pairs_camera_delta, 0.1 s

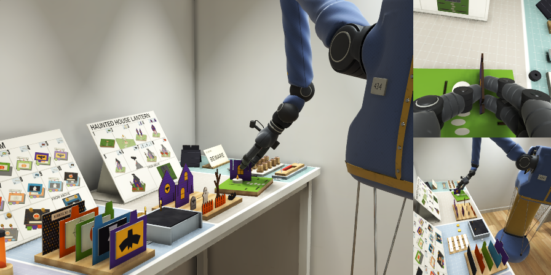R 146 100 2319, -56 73 40, 41 -18 89, 0, tips 0 -11 176, 15 9 178, -15 10 177. Base. Camera 551, 0 -99 -17

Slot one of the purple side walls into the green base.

position x=+0 y=-1 z=+0 rotation rx=+0.0 ry=+0.0 rz=-0.1 thumb thumb_x=+0 thumb_y=+1 thumb_z=+0 index index_x=+0 index_y=-1 index_z=+0 middle middle_x=+0 middle_y=-1 middle_z=+0 | base forward=+0 left=+0 turn_left=+0.0
